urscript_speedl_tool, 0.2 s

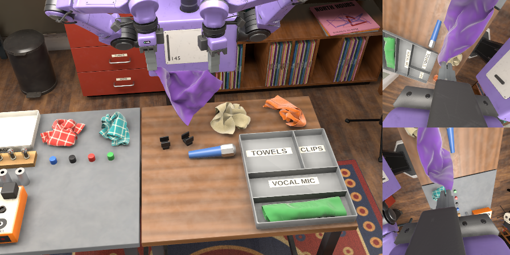R -138 842 1070, 4 100 -9, 6 -9 -99, 2. L 49 869 1090, 0 100 -5, -30 4 95, 1. Base. Camera 1177, -2 72 69, 100 2 0

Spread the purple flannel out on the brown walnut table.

speedl(in_tool([0.051, 0.126, -0.022, -0.33, 0.12, 0.05]), a=5) # right
rq_move(247) # right
speedl(in_tool([0.039, -0.090, 0.062, 0.19, 0.06, -0.17]), a=5) # left
rq_move(248) # left
set_base([0.000, 0.000, 0.00])
